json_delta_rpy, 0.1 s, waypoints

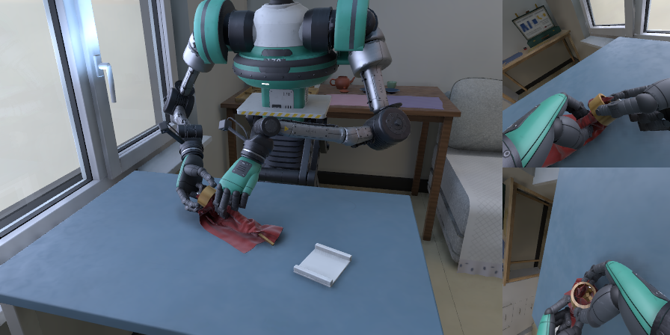R 445 -97 68, 54 83 -14, 46 -43 -77, 45, tips 14 15 124, 24 75 125, 6 75 125, -10 43 56, -22 42 51. L 452 -40 38, -5 -24 -97, -99 17 0, 0, tips 16 -42 122, 23 -56 124, 6 -56 124, -10 -43 56, -22 -42 51. Base. Camera 1180 264 478, -88 -29 -39, -30 95 -3

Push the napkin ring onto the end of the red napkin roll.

{"right": {"position": {"x": 0.0, "y": 0.0, "z": 0.1}, "rotation": {"roll": 0.3, "pitch": 0.0, "yaw": 0.0}, "grip": 0.32, "thumb": {"thumb_x": 1.0, "thumb_y": 18.0, "thumb_z": -2.9}, "index": {"index_x": -0.9, "index_y": -9.0, "index_z": -1.2}, "middle": {"middle_x": -0.6, "middle_y": -9.1, "middle_z": -2.4}, "ring": {"ring_x": -0.1, "ring_y": 0.3, "ring_z": -0.2}, "little": {"little_x": 0.7, "little_y": -0.8, "little_z": 0.6}}, "left": {"position": {"x": 0.1, "y": 0.3, "z": -0.8}, "thumb": {"thumb_x": 0.0, "thumb_y": -0.5, "thumb_z": 0.3}, "index": {"index_x": -0.3, "index_y": -0.9, "index_z": 0.6}, "middle": {"middle_x": 0.0, "middle_y": 0.0, "middle_z": -0.3}, "ring": {"ring_x": -0.1, "ring_y": -0.1, "ring_z": -0.3}, "little": {"little_x": 0.4, "little_y": 0.2, "little_z": 0.4}}, "base": {"forward": 0.2, "left": -0.1, "turn_left": 0.0}}
